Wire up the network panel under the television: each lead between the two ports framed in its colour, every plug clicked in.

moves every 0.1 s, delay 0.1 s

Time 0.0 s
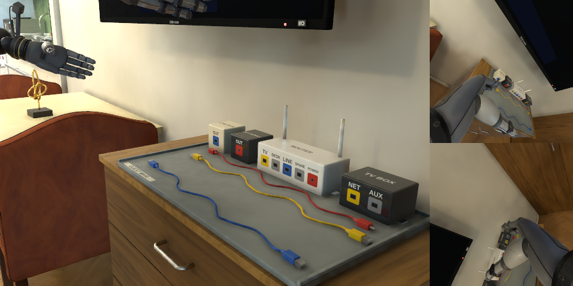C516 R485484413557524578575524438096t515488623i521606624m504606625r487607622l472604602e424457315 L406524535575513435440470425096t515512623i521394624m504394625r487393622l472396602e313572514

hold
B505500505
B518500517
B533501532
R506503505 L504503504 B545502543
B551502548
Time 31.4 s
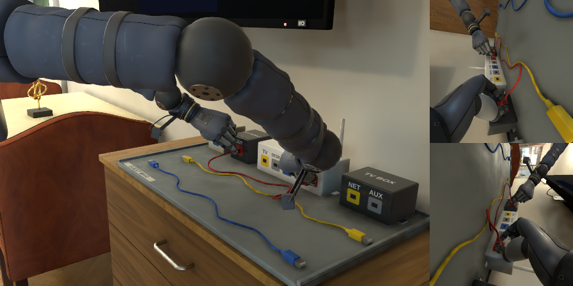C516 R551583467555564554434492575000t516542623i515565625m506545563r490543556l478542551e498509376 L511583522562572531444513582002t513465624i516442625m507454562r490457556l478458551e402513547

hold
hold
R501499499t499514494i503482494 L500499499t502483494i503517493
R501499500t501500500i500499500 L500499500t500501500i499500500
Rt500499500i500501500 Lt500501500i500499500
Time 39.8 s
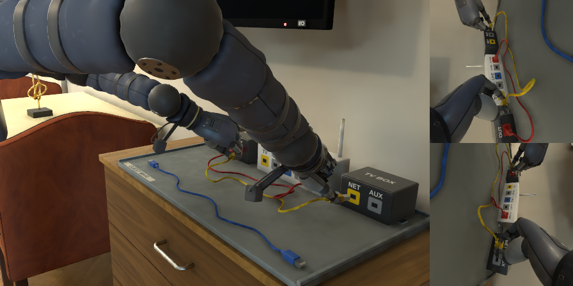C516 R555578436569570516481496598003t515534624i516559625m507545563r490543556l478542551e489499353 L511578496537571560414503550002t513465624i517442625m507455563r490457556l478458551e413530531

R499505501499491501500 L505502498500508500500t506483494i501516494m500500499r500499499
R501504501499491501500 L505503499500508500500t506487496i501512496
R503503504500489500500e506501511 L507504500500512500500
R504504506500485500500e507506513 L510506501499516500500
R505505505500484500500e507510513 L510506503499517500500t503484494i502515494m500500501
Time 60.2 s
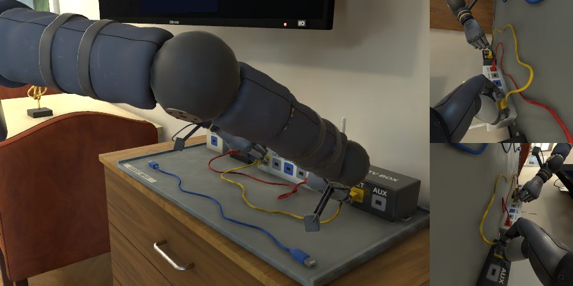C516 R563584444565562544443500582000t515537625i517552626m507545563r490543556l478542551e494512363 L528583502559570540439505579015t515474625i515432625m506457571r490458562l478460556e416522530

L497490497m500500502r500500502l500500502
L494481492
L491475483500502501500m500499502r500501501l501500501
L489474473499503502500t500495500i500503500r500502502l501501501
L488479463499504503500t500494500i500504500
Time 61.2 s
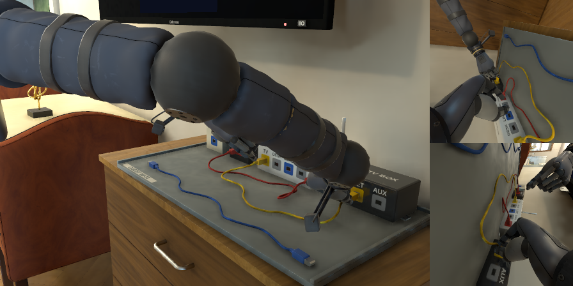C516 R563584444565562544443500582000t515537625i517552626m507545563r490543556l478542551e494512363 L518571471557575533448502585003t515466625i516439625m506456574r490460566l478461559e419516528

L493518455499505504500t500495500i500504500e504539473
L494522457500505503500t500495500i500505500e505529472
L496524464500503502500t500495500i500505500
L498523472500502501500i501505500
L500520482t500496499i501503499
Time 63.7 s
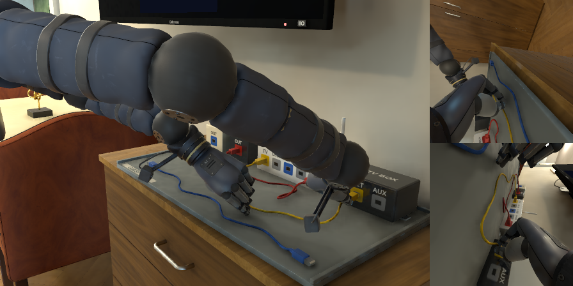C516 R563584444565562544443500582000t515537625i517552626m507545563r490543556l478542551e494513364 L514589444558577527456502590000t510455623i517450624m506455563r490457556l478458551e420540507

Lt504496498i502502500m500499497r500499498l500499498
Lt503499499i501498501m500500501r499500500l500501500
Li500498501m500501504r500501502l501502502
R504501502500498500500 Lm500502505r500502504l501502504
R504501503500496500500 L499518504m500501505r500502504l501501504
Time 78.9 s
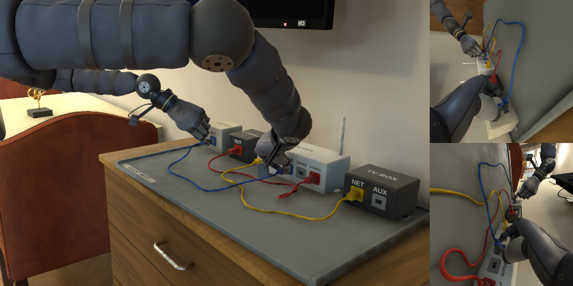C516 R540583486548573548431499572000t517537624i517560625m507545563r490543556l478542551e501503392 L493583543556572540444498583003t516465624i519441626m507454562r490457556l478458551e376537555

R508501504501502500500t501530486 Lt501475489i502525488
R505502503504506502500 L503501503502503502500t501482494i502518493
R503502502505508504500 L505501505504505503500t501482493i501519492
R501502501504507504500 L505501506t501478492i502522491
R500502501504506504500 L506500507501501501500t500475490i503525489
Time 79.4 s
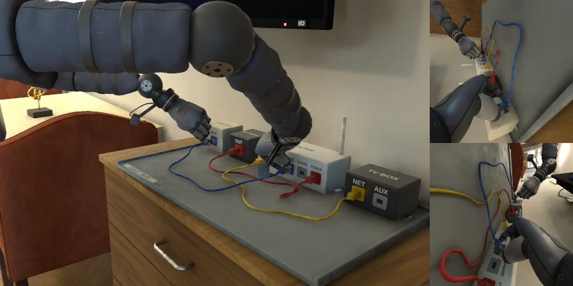C516 R540583486549573547433497574000t517537624i516560625m507545563r490543556l478542551e501505391 L493583544556573540447494585003t517465624i517441626m507454562r490457556l478458551e378537555

R500502501 L505500507503504502500t501472488i504528487
R500502501 L503500507506507504500t502469485i505531484
L503501506504504502500t501468484i505532483
L504501505500499499500
L503500505t501469485
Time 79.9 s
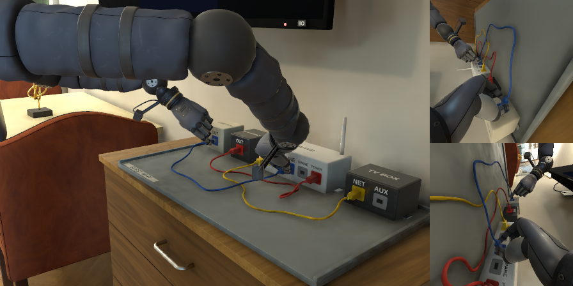C516 R540583486549573548437492577001t515537624i516560625m507545563r490543556l478542551e500506388 L494583545556573539454488588002t517465624i516441626m507454562r490457556l478458551e380535555

hold
hold
hold
Rt503524490i504475489 L501500501498495498500t500476490i504525489
R500501500t501508497i501491497 L500500499495492496500t500491497i501509497
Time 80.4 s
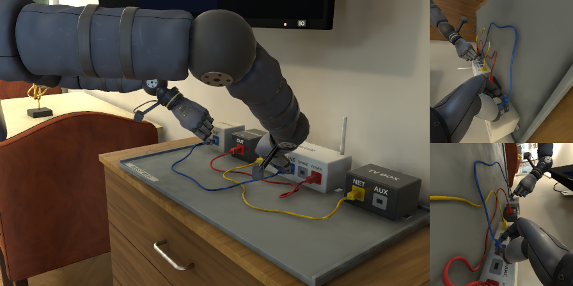C516 R540583486549573548437492577001t514537624i516560625m507545563r490543556l478542551e500506388 L495583546556573539453490587002t517465624i516441626m507454562r490457556l478458551e380536554

R501500500500501501500t500499500i500501500 L499500499495494496500t500501500i500499500
Rt500498500i500502500 L499500500498497498500t501500500
R500500499t500497500i500503500 Lt501501500i500499500
R499501499500500499500t500497500i500503500 L500498499t501502500i500498500
R495501497501501495500 L499490497t500507500i499493500m500500502r500501502l500501501
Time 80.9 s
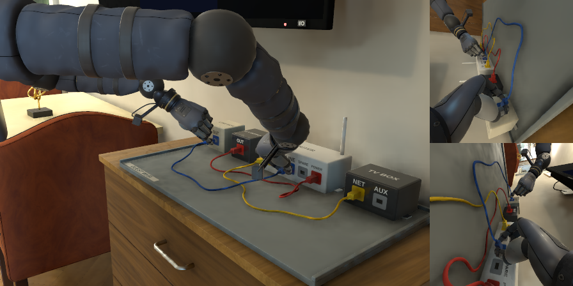C516 R540584486549573547438491578005t514534624i516564626m507545563r490543556l478542551e500506388 L495583546556572540445497583006t516467624i516439626m507454562r490457556l478458551e378537555

R490502496502502491500t501496500i500501500m500499502r500499502l500499501 L499480494t499508500i499493499m500500504r500502503l500502504e499488505
R489502494502502489500i500499500m500499506r500499504l500499503 L503471488500501500500t499505500m500502507r500502507l501503504
R490501495502502490500i499499500r500498507l501498506 L509467482500502499500t499494500i500506500m499502510r500502508l501502507
R494501496501501493500m500500505r500499506 L519468476500502498500t499494500i500504500
R497501498m500500506r500499506l501499506 L528473473500503498500t500494500i500505500
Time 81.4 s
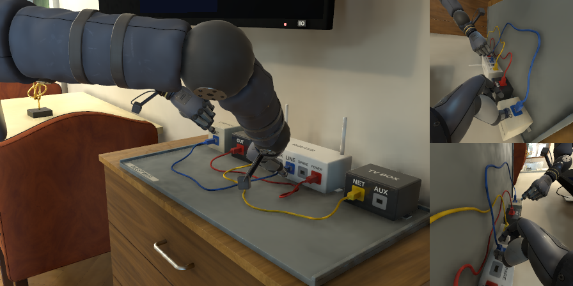C516 R536584484561564547440499580010t515529624i516565626m507544568r490541560l478540554e499510380 L496572540557572539446497584013t515473624i515433625m507456570r490459563l479461556e380532556

R499501499501500499500t501508499i501492498r500500503l500500503 L534480471500503498500t500495500i500506500r500500501
Rt500502501i500496500r500500502l500500502 L538485471500503498500i500505500
R500500500t500503500i500496500 L539491471500503498500t500496500i501506500
Rt499502501i500497501 L540496472500503498500t500496500i501506500
Rt500504500i501495500 L541502473500503498500t500496500i501506500
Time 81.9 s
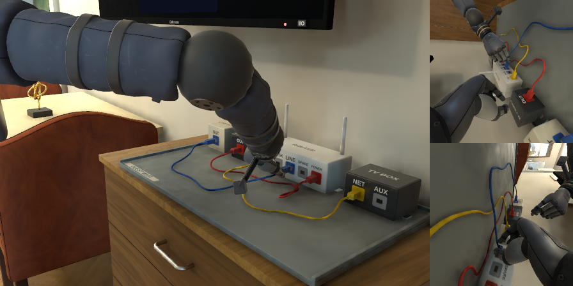C516 R536584483563562547440500580004t515533624i516560625m507544574r490540566l478539559e499512378 L514561524562570536451499587000t515465624i516442626m506457574r490460566l479461559e398529547

Rt500504500i501495500 L540506474500503498500t500495500i501506499
Rt500505500i501494500 L534511478t500495500
Rt500505500i500499500 L527514482t500498499i500504499e524499469
Rt500506500i500500499 L518515488500500499500t500495498i500506498m500500498r500500498l500499498e517498478
Rt500508500i500500499 L511513493i501506498m500500497r500500497e510497486
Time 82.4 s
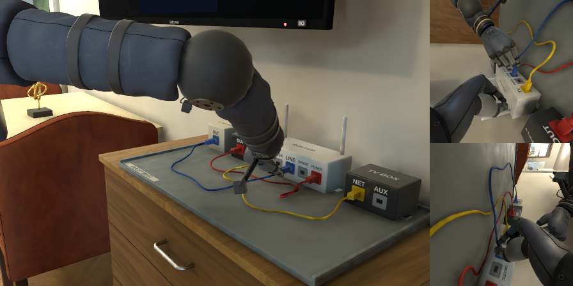C516 R536584483563562548440500580000t515537625i516556627m507544574r490540566l478539559e499512378 L534566511564569533454500589000t515460625i517448626m506457574r490460566l479461559e415528528

Rt500511497i502487496 L505511497m500500497r500500497l501500497e505498493
Rt502522491i504475490m500500497r500500498l501501498 L502507499m500500497r500500497l501499498e502499497
Rt504533483i507465482r500500497 L500507500m500500497r500499498l500499498e500500499
Rt504535483i507465481m500500497l501500497 L499508501
R501501501t503531485i506468483m500500497r500500497l500500498 L498511502r500499499e499502500
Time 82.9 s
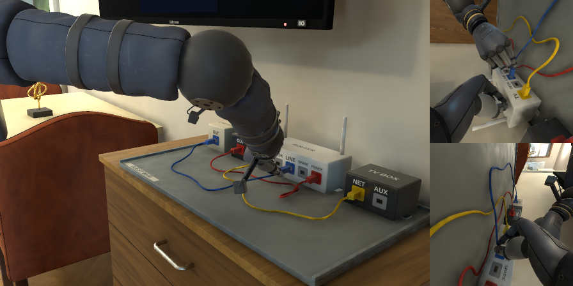C516 R536584483563562547440500580000t515539625i517553626m507544571r490540564l479540558e499512378 L537571509565568533454501589000t515460624i517449625m506456569r490459562l479460556e418527524

Rt502523491i504476490m500500497r500500497l500500498 L498515502e499502500
Rt502518494i503481493m500500497l500500498 L498517502t500496499e499503499
Rm500500497r500501497l501501498 L498520503i501504499e499504498
R503502502t502519493m500500497l501501498 L498520503
Rm500500497r500501497l500501498
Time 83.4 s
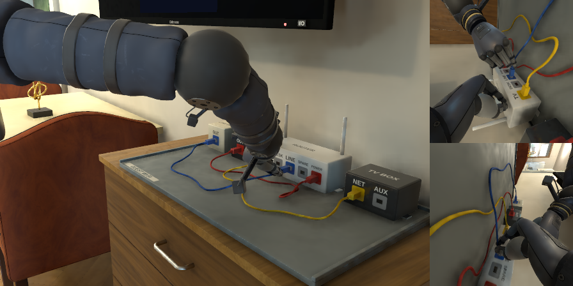C516 R535584483563562548440500580000t514538625i519551626m507544567r490540560l479540554e499512379 L536571508567566533454502589000t515461625i517449625m506456568r490459561l478460555e418527524

Rt502520492i501481492m500500497l500500498 Lt502486494i503515494
Rt503523491i502479490m500501498r500501498l500501498 Lt503474488i505525487m500500499r500500499l501500499
Rt504526489i503475488 Lt504470485i506530483m501500497r500499497l500499498
Rt505529487i504473486r500501499l500501499 Li505530483
Rt506531486i506470484r500501499 Lm500500497r499499497l500499498
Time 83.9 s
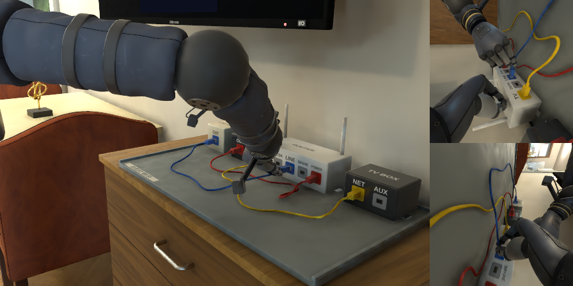C516 R535584483563562548440500580000t513539625i517552626m507545563r490542557l479542551e499513379 L536571508567566533454502589000t512458623i517451625m506456567r490458560l479459554e418527525

Rt506534484i506467482 Lm500499498l500499498
Lm500499498r500499498
hold
Lt507477489i506525487m500499498r500499498l500500498
Lt505485494i504516493m500499497r500499498l500499498
Lt504494497i502507497r499499498
Lt503500499i502501499
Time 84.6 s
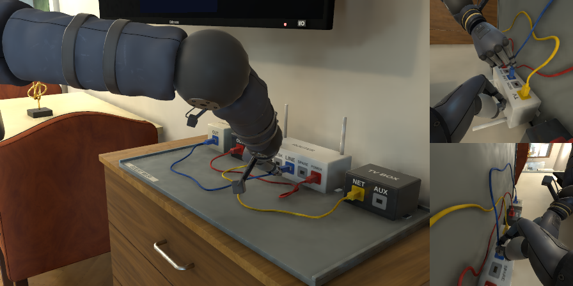C516 R535584483563562548440500580000t513539625i517551626m507545563r490543556l478542551e499512379 L536571508567566533454502589000t511458623i517451625m507455562r490456555l478457550e418527525

Li502501500m500501503r500501502l501501502
Lt502499499m500501505r500502504l501502503
Lm500501505r500502504l501502504
Lm500501503r500501503
Lm500500502l501501502
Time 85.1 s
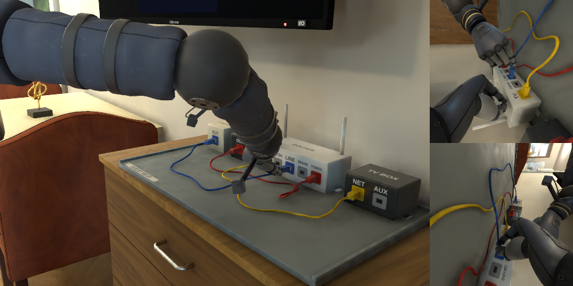C516 R535584483563562548440500580000t513539625i517551626m507545563r490543556l478542551e499512379 L536571509567566533454502589000t513461623i517450625m507456565r490458558l478459553e418526525

Lr500500501
Lm500500501r500500501
hold
hold
Lm500500501
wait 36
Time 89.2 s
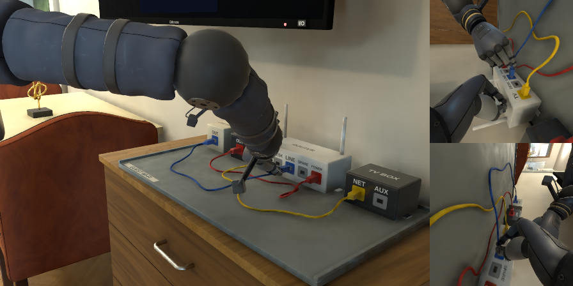C516 R535584483563562548440500580000t513539625i517551626m507545563r490543556l478542551e499512379 L536571509567566533454502589000t513461623i517450625m507456568r490458560l479460555e418526525

hold
hold
hold
Lt501497499
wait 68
Lt501498499
hold
hold
hold
hold
hold
hold
hold
Lt501497500
hold
hold
hold
hold
hold
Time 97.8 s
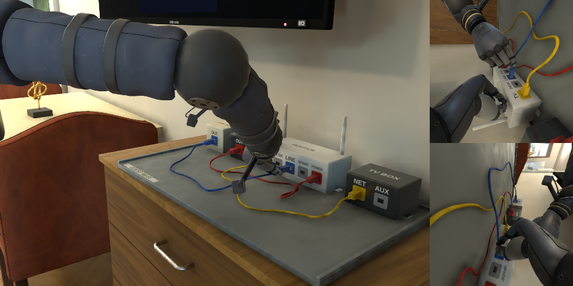C516 R535584483563562548440500580000t513539625i517551626m507545563r490543556l478542551e499512379 L536571508567566533454502589000t513461623i517450625m507456568r490458560l479460555e418526525

hold
hold
hold
hold
hold
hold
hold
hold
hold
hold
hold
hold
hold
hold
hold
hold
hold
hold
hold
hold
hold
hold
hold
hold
Lt501498499
hold
hold
hold
hold
hold
hold
hold
hold
Lt501497499
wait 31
Lt501498499
hold
hold
hold
hold
hold
hold
hold
hold
Lt501497500
hold
hold
hold
hold
hold
Rt505527488i504474487m500500502r500500501l500499501
Rt503511495i501491495m500499506r500497503l501498504
Rt503497499i499506499m500497508r500498506l501498507
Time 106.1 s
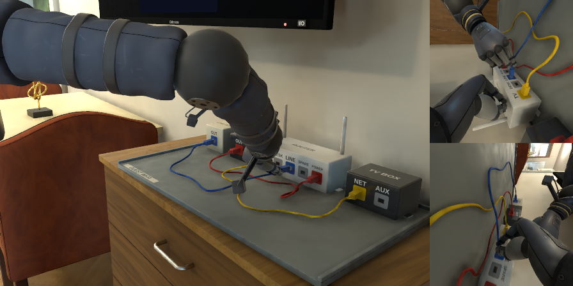C516 R535584483563562548440500580000t513539625i517551626m507545563r490543556l478542551e499512379 L536571508567566533454502589000t513461623i517450625m507456568r490458560l479460555e418526525

Rt503494500i498509500m500499508l500499504
Rt503493500i498510500m499500506r500500503
Rt502495500m500500502r500500502l500500502
Rt500498500i499502500m500501501r500500502
Rt499500500i500499500r500500502
